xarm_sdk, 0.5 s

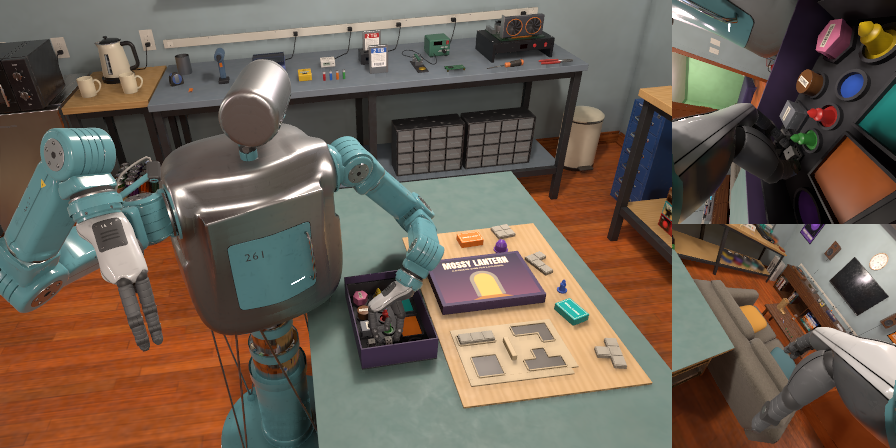R 489 -287 474, 0 0 -100, 100 0 0, 96, tips 15 -12 123, 21 106 124, 4 106 125. L 317 195 23, 39 -12 -91, 30 95 0, 13, tips 15 -27 124, 16 -66 125, 6 -43 74. Base. Camera 1099 -266 958, -76 34 -56, 44 89 -6
right.set_servo_cartesian([489.0, -286.8, 474.2, -180.0, -0.1, 90.1])
right.set_gripper_position(850)
right.move_thumb(15.0, -12.0, 123.1)
right.move_index(21.2, 105.6, 124.3)
right.move_middle(4.0, 106.3, 125.3)
left.set_servo_cartesian([317.4, 195.2, 23.5, -179.9, 24.1, 162.6])
left.set_gripper_position(112)
left.move_thumb(14.9, -27.2, 123.9)
left.move_index(15.5, -66.4, 125.4)
left.move_middle(6.3, -43.2, 74.3)
base.move(0.0, 0.0, 0.0)

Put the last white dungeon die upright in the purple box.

right.set_servo_cartesian([489.1, -286.8, 474.2, -180.0, -0.1, 90.1])
left.set_servo_cartesian([316.9, 195.2, 22.3, -180.0, 24.1, 162.5])
left.set_gripper_position(53)
left.move_thumb(14.9, -31.2, 123.9)
left.move_index(15.5, -61.4, 125.4)
left.move_middle(6.1, -43.4, 73.9)
base.move(-0.1, 0.0, 0.0)
